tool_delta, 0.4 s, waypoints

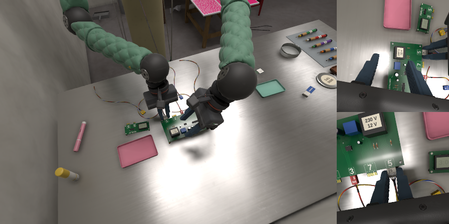R -39 564 333, 9 97 -23, -94 0 -34, 14. L 38 481 245, -52 85 -11, -21 0 98, 50. Camera 596, -4 85 53, 100 4 0

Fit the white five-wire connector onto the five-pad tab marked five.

R500501500500500500510 L500500500
